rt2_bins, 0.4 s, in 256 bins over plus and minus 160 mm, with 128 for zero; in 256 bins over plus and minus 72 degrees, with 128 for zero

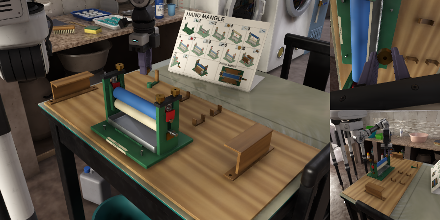R 610 14 223, 1 0 -100, 92 39 1, 24. Base. Camera 5 -724 609, 59 64 -49, 73 -68 0

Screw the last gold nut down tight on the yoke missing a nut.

0 74 185 149 127 128 144 255 128 128 128
